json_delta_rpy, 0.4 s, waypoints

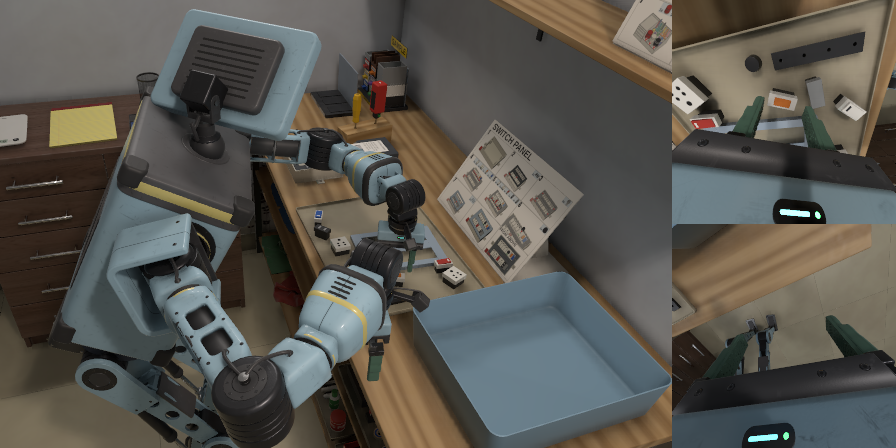R 401 -335 193, 0 0 -100, 0 -100 0, 110. L 553 39 72, 1 0 -100, -97 23 0, 54. Base. Camera 210 -1068 1027, 13 80 -59, 99 -14 4

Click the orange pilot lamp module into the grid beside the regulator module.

{"right": {"position": {"x": -0.2, "y": 0.2, "z": -0.1}}, "left": {"position": {"x": 2.9, "y": 4.4, "z": -35.3}, "rotation": {"roll": -0.2, "pitch": -0.2, "yaw": 0.0}}, "base": {"forward": -0.1, "left": -0.1, "turn_left": 0.0}}
